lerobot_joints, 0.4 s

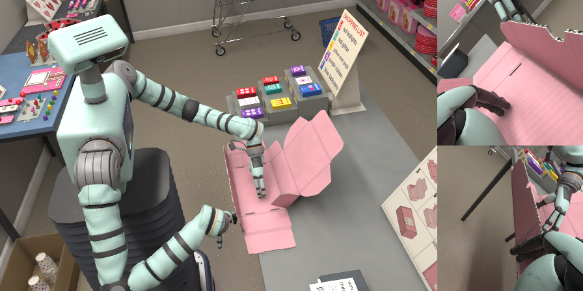R joints -1 38 -6 126 87 -92 -6, 335 -223 832, 0 1 -100, 49 87 1, 81, tips 13 -11 103, 18 89 104, 2 90 106. L joints 48 17 -42 77 88 -79 -22, 473 -26 813, 1 -2 -100, -4 100 -2, 81, tips 13 11 103, 18 -89 104, 4 -90 105. Torso joints 263. Base. Camera 349 -1020 1832, 1 78 -63, 99 -11 -12
{"right_j1.pos": -0.7, "right_j2.pos": 37.8, "right_j3.pos": -5.8, "right_j4.pos": 125.9, "right_j5.pos": 87.0, "right_j6.pos": -92.2, "right_j7.pos": -5.7, "right_grip.pos": 100, "right_thumb_x.pos": 12.7, "right_thumb_y.pos": -10.5, "right_thumb_z.pos": 103.2, "right_index_x.pos": 17.7, "right_index_y.pos": 89.1, "right_index_z.pos": 104.2, "right_middle_x.pos": 2.3, "right_middle_y.pos": 90.1, "right_middle_z.pos": 105.6, "left_j1.pos": 48.1, "left_j2.pos": 17.5, "left_j3.pos": -42.3, "left_j4.pos": 77.1, "left_j5.pos": 88.5, "left_j6.pos": -78.9, "left_j7.pos": -21.6, "left_grip.pos": 100, "left_thumb_x.pos": 12.5, "left_thumb_y.pos": 10.6, "left_thumb_z.pos": 103.2, "left_index_x.pos": 18.1, "left_index_y.pos": -88.9, "left_index_z.pos": 104.0, "left_middle_x.pos": 3.6, "left_middle_y.pos": -89.8, "left_middle_z.pos": 105.1, "t1.pos": 263.4, "forward.pos": 0.0, "left.pos": 0.0, "turn_left.pos": 0.0}

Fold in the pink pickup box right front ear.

{"right_j1.pos": 9.4, "right_j2.pos": 37.5, "right_j3.pos": -7.3, "right_j4.pos": 115.3, "right_j5.pos": 90.2, "right_j6.pos": -93.6, "right_j7.pos": -7.9, "right_grip.pos": 100, "right_thumb_x.pos": 12.6, "right_thumb_y.pos": -10.3, "right_thumb_z.pos": 103.3, "right_index_x.pos": 17.7, "right_index_y.pos": 89.1, "right_index_z.pos": 104.3, "right_middle_x.pos": 4.3, "right_middle_y.pos": 88.7, "right_middle_z.pos": 105.8, "left_j1.pos": 48.7, "left_j2.pos": 16.8, "left_j3.pos": -43.2, "left_j4.pos": 75.4, "left_j5.pos": 88.1, "left_j6.pos": -79.7, "left_j7.pos": -21.4, "left_grip.pos": 100, "left_thumb_x.pos": 11.9, "left_thumb_y.pos": 8.9, "left_thumb_z.pos": 104.1, "left_index_x.pos": 18.2, "left_index_y.pos": -88.9, "left_index_z.pos": 103.9, "left_middle_x.pos": 4.6, "left_middle_y.pos": -89.7, "left_middle_z.pos": 106.2, "t1.pos": 262.9, "forward.pos": -0.1, "left.pos": 0.0, "turn_left.pos": 0.0}
